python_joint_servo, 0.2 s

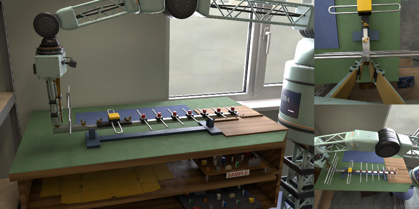R joints 0 79 26 0 75 -171, 1141 1 911, 0 0 -100, 16 99 0, 22. Torso joints 222. Base. Camera 1039 1135 1293, -23 -93 -29, -97 24 0
arm.servo_j([-0.002, 1.384, 0.450, -0.003, 1.311, -2.983])
arm.gripper.move(0.022)
torso.move(0.222)
base.move(0.000, 0.000, 0.000)

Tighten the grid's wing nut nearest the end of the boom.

arm.servo_j([-0.002, 1.383, 0.456, -0.003, 1.305, -2.979])
